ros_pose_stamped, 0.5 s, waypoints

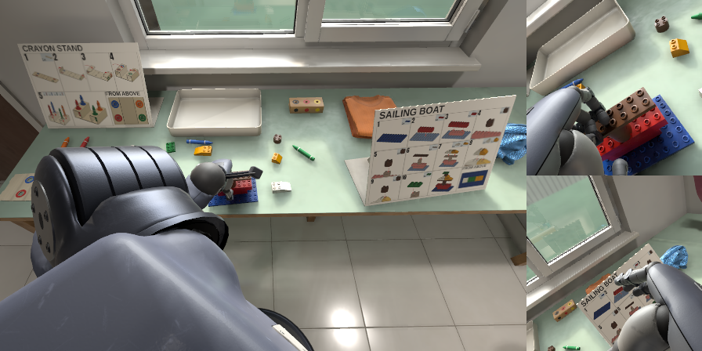R 499 -49 1236, 4 85 -52, 100 -2 4, 96, tips 15 -12 123, 21 106 124, 4 106 125, -13 107 122, -28 104 102. L 294 424 832, 8 -3 -100, -57 -82 -2, 27, tips 16 -17 107, 16 -76 105, 6 -44 74, -10 -40 66, -22 -39 60. Base. Head 49 54. Camera 96 51 1455, 38 44 -81, 75 -66 0
right_pose: {position: {x: 0.4989, y: -0.0486, z: 1.2360}, orientation: {x: -0.619, y: -0.616, z: -0.359, w: 0.329}}
right_gripper: {position: 0.0960}
right_thumb: {thumb_x: 0.0149, thumb_y: -0.0120, thumb_z: 0.1231}
right_index: {index_x: 0.0211, index_y: 0.1056, index_z: 0.1242}
right_middle: {middle_x: 0.0039, middle_y: 0.1063, middle_z: 0.1253}
right_ring: {ring_x: -0.0125, ring_y: 0.1067, ring_z: 0.1216}
right_little: {little_x: -0.0281, little_y: 0.1044, little_z: 0.1022}
left_pose: {position: {x: 0.2937, y: 0.4243, z: 0.8325}, orientation: {x: 0.953, y: -0.301, z: 0.042, w: 0.004}}
left_gripper: {position: 0.0274}
left_thumb: {thumb_x: 0.0164, thumb_y: -0.0175, thumb_z: 0.1067}
left_index: {index_x: 0.0164, index_y: -0.0762, index_z: 0.1052}
left_middle: {middle_x: 0.0062, middle_y: -0.0436, middle_z: 0.0741}
left_ring: {ring_x: -0.0099, ring_y: -0.0400, ring_z: 0.0656}
left_little: {little_x: -0.0216, little_y: -0.0393, little_z: 0.0596}
base: {forward: 0.0000, left: 0.0000, turn_left: 0.000}
head: {pan: 0.849, tilt: 0.951}

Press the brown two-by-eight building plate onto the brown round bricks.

right_pose: {position: {x: 0.5004, y: -0.0462, z: 1.2355}, orientation: {x: -0.619, y: -0.616, z: -0.358, w: 0.329}}
left_pose: {position: {x: 0.2942, y: 0.4248, z: 0.8469}, orientation: {x: 0.953, y: -0.299, z: 0.035, w: 0.018}}
left_gripper: {position: 0.0275}
left_thumb: {thumb_x: 0.0164, thumb_y: -0.0175, thumb_z: 0.1066}
left_index: {index_x: 0.0160, index_y: -0.0769, index_z: 0.1090}
left_middle: {middle_x: 0.0062, middle_y: -0.0437, middle_z: 0.0740}
left_ring: {ring_x: -0.0099, ring_y: -0.0401, ring_z: 0.0657}
left_little: {little_x: -0.0214, little_y: -0.0393, little_z: 0.0597}
